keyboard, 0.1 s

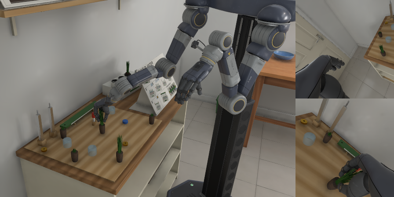R -200 736 1210, 0 100 0, -93 -1 38, 12, tips 15 32 124, 24 59 126, 6 58 125, -10 40 63, -21 39 57. L 183 451 945, 0 100 0, 81 0 59, 96, tips 15 12 123, 21 -106 124, 4 -106 125, -13 -107 122, -28 -104 102. Base. Camera 835, 2 45 89, 100 -5 0

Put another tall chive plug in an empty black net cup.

R> a1 r13 w7 x12 little 0 1 -1
